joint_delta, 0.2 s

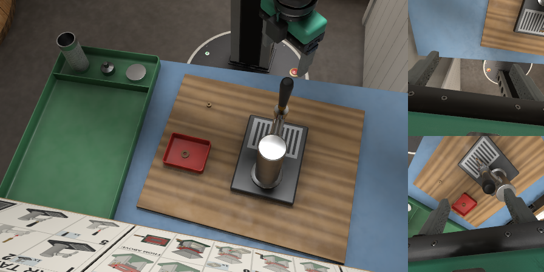R joints 101 -8 -97 75 -78 84 117, 533 193 1170, 0 1 -100, 57 82 1, 83. L joints 135 -13 129 108 -130 -59 -68, 499 469 1219, 0 0 -100, 0 -100 0, 110. Torso joints 782. Camera 1019 225 1785, -41 -19 -89, -30 95 -6

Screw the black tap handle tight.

R517547506607504495558527
